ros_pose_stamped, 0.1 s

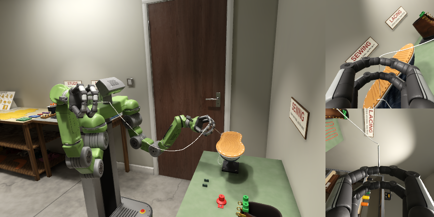R 429 -559 1320, 93 -37 0, 6 16 99, 0, tips 18 -7 130, 18 5 131, -18 6 129, -18 -6 129. L 714 20 1067, 89 -44 10, -22 -62 -75, 0, tips 18 5 132, 18 -5 132, -18 -5 132, -18 5 132. Base. Camera 890 -1037 1444, -40 89 -24, 92 39 -5
right_pose: {position: {x: 0.4292, y: -0.5593, z: 1.3199}, orientation: {x: 0.549, y: 0.445, z: 0.348, w: 0.616}}
right_gripper: {position: 0.0000}
right_thumb: {thumb_x: 0.0184, thumb_y: -0.0071, thumb_z: 0.1302}
right_index: {index_x: 0.0184, index_y: 0.0049, index_z: 0.1306}
right_middle: {middle_x: -0.0184, middle_y: 0.0060, middle_z: 0.1294}
right_ring: {ring_x: -0.0184, ring_y: -0.0061, ring_z: 0.1294}
left_pose: {position: {x: 0.7137, y: 0.0200, z: 1.0669}, orientation: {x: -0.532, y: 0.408, z: -0.727, w: 0.148}}
left_gripper: {position: 0.0000}
left_thumb: {thumb_x: 0.0180, thumb_y: 0.0054, thumb_z: 0.1315}
left_index: {index_x: 0.0184, index_y: -0.0052, index_z: 0.1319}
left_middle: {middle_x: -0.0184, middle_y: -0.0053, middle_z: 0.1318}
left_ring: {ring_x: -0.0184, ring_y: 0.0054, ring_z: 0.1317}
base: {forward: 0.0000, left: 0.0000, turn_left: 0.000}

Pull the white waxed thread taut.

right_pose: {position: {x: 0.4480, y: -0.4968, z: 1.2917}, orientation: {x: 0.574, y: 0.413, z: 0.417, w: 0.571}}
right_gripper: {position: 0.0005}
right_thumb: {thumb_x: 0.0184, thumb_y: -0.0040, thumb_z: 0.1285}
right_index: {index_x: 0.0184, index_y: 0.0013, index_z: 0.1286}
right_middle: {middle_x: -0.0184, middle_y: 0.0018, middle_z: 0.1273}
right_ring: {ring_x: -0.0184, ring_y: -0.0019, ring_z: 0.1273}
left_pose: {position: {x: 0.7038, y: 0.0489, z: 1.1118}, orientation: {x: -0.564, y: 0.275, z: -0.779, w: 0.004}}
left_thumb: {thumb_x: 0.0181, thumb_y: -0.0002, thumb_z: 0.1277}
left_index: {index_x: 0.0184, index_y: 0.0035, index_z: 0.1269}
left_middle: {middle_x: -0.0184, middle_y: 0.0030, middle_z: 0.1268}
left_ring: {ring_x: -0.0184, ring_y: -0.0025, ring_z: 0.1267}
base: {forward: -0.0001, left: 0.0001, turn_left: 0.000}
